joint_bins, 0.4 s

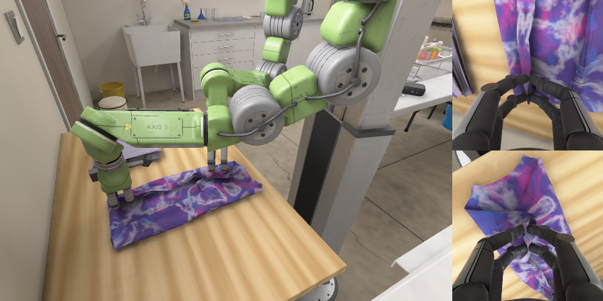R joints -42 -31 36 103 148 120 104, 281 38 56, 2 23 -97, 19 96 23, 0, tips 18 -10 144, 18 6 142, -18 8 143, -18 -8 143. L joints -5 -1 51 43 47 -105 -37, 551 91 35, 7 -25 -96, -25 93 -26, 0, tips 19 8 144, 18 -6 143, -18 -7 143, -18 9 144. Torso joints 766. Base. Camera 365 610 518, -15 -81 -57, -98 18 1

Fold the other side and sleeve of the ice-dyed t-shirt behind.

121 131 122 127 129 117 144 0 128 128 128 128 128 128 128 128 128 128 128 128 129 128 127 128 128 129 126 0 128 128 128 128 128 128 128 128 128 128 128 128 128 128 128 128
